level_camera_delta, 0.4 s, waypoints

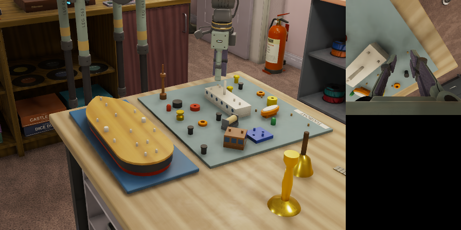R 151 523 1320, -1 100 0, 22 0 98, 34. Base. Camera 587, 0 46 89, 100 0 0

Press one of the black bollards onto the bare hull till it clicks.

R554499496499480500500
